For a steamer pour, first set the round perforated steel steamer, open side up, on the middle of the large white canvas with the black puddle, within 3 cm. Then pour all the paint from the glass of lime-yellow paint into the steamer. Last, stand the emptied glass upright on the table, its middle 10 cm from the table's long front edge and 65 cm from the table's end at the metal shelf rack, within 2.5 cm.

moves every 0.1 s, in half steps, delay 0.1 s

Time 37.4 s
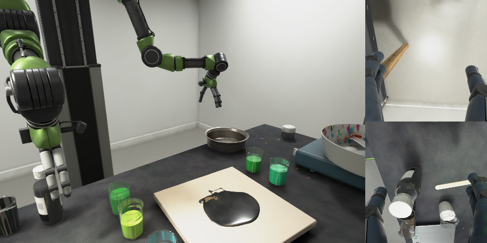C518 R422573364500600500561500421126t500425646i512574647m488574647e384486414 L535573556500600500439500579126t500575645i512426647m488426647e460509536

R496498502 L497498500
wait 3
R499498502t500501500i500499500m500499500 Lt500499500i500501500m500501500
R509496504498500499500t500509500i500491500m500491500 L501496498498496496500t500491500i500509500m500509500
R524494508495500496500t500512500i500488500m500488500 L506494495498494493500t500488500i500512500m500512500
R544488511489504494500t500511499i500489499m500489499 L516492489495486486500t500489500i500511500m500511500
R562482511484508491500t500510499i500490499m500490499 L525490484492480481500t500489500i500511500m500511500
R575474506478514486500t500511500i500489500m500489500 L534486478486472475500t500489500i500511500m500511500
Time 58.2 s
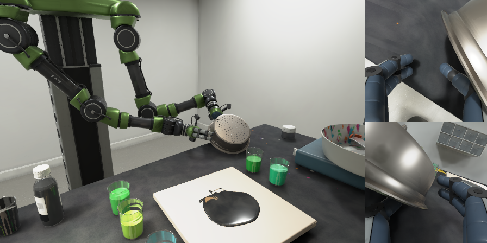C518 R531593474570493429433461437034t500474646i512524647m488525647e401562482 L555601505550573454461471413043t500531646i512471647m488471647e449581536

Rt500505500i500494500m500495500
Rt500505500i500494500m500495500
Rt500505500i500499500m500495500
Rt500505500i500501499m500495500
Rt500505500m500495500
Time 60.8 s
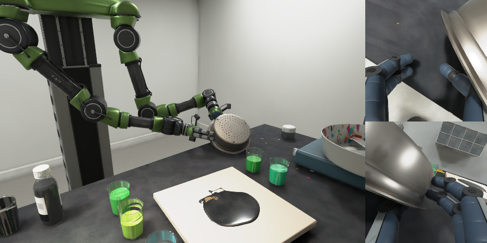C518 R531592474570493429432461437000t500494644i512516646m488505646e401561482 L555601506550573453461471413042t500531645i512471647m488471647e450581536

R497500500 L503496542
L504494558
R497498500 L507492570
R496492499497500500500 L508488579498498499500
R496486499494500498500 L511482583496498495500
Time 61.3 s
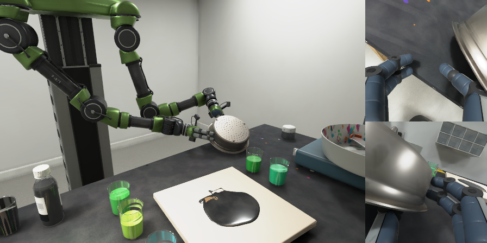C518 R531592474570492429432461437000t500495644i512515645m488506646e401561482 L556600515550573453461471413042t500530646i512471647m488471647e452580538

R492472497487500498500 L513472587493500490500
R492458494478500496500t500520487i500487495m500479488 L514462588491500486500
R488440489471500496500t500520488i500489496m500477487 L513456582489500484500
R487428488462500494500 L513456572488500483500
R484418485456500495500 L509462554491500486500
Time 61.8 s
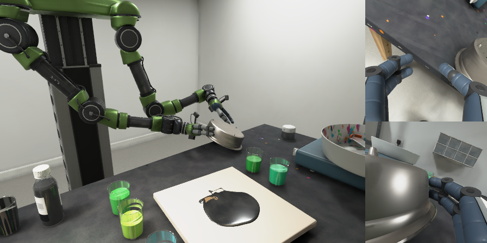C518 R530586473570482431432455443000t500496643i512511644m488508647e399563481 L559594532555566450459469414042t500530646i512471647m488471647e456579543

R485414484452502497500t500519489m500475486 L506470539493500490500
R484412481450504497500 L503480522
R484412478448506499500 L500490513498500496500
R485414476448508499500
R485416476450508500500m500474485
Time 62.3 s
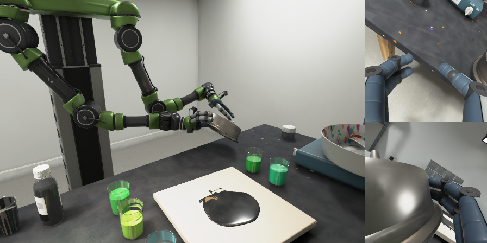C518 R528567469568457440430438464000t500496643i512511644m488509647e394568478 L561589538559561447457468416042t500530646i512471647m488471647e458578547

R487424478454508501500
R488434479459508502500
R490448483469508502500
R492462487477506500500
Rt500518490m500473484
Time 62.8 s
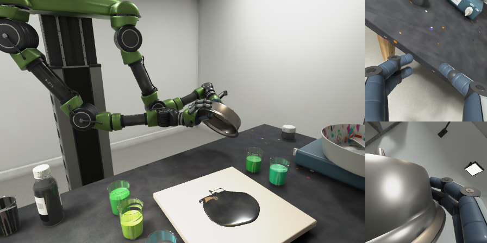C518 R526555465566444450430430485000t500496643i512511644m488509647e392569475 L561589538559560447457468416042t500530646i512471647m488471647e458578547

hold
hold
R497494500
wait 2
R496494499496500499500
R495490496492502501500
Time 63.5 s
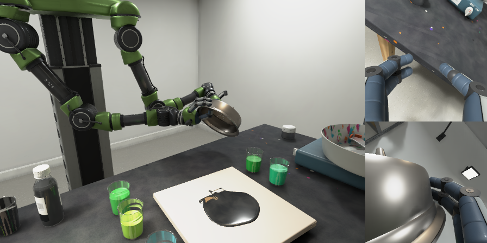C518 R526554465566442451430430488000t500496643i512511644m488509647e392569475 L561589538559560447457468416042t500530646i512471647m488471647e458578547

R494484491482504504500
R492478487475506506500
R492472481466508509500t500517491i500490496m500472483
R490470477460510510500
R489472474458512513500
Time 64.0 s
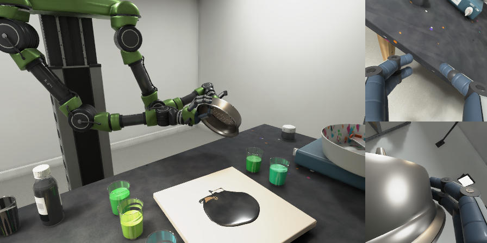C518 R526551463567439457432427499000t500496643i512512644m488508647e391570474 L561589538559560447457468416042t500530646i512471647m488471647e458578547

R489474472455512514500
R488476469455514516500
R490480467454514518500
R491484466456514519500
R490486463456514519500
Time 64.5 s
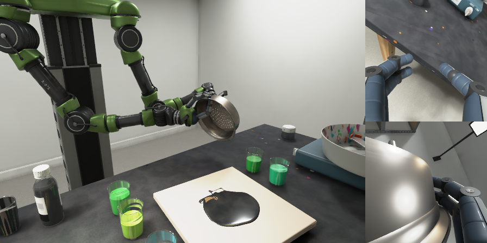C518 R524547458570435471441424527000t500496643i512512645m488508647e388571471 L561589538559560447457468416042t500530646i512471647m488471647e458578547

R492486461456514519500
R491488458457514520500
R492490457456514522500t500516492i500487494
R492492457458514523500
R494494455458514523500
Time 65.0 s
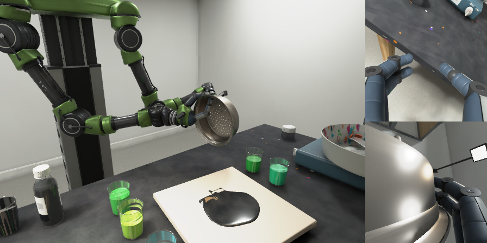C518 R523545451577439484456429555000t500496643i512513645m488507647e386573467 L561589538559560447457468416042t500530646i512471647m488471647e458578547

R495498454458514526500
R496502452458514526500
R497506450460514527500
R500512450461514528500
R500514447462514531500
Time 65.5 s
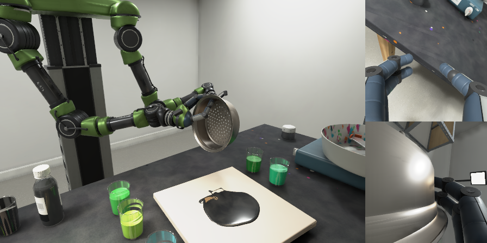C518 R523546442586450492473442577000t500496643i512513645m488506646e384573464 L561589538559560447457468416042t500530646i512471647m488471647e458578547

R501518446462512531500
R501522446463512532500
R502524444463512532500
R504526445464512535500
R502526447465510536500t500516492i500484493
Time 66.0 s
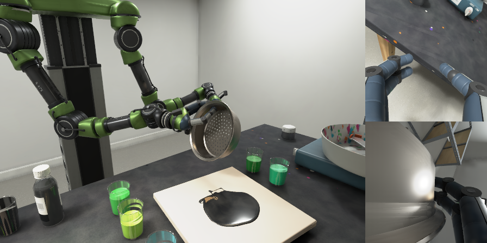C518 R524550431595468495491460591000t500496643i512514645m488506646e385573461 L561589538559560447457468416042t500530646i512471647m488471647e458578547

R502526447465508536500
R500526447465508536500
R500526447465508536500
R500526447467508538500
R501526448466506539500
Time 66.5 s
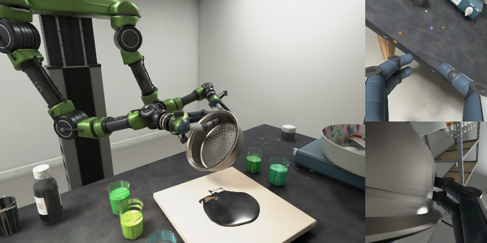C518 R525557419600494494505485599000t500495643i512515646m488505646e387571457 L561589538559560447457468416042t500530646i512471647m488471647e458578547

R500526450467504540500
R498528449469504542500i500483492m500477485
R500530450469504542500
R500530450469502542500
R500530450470500543500
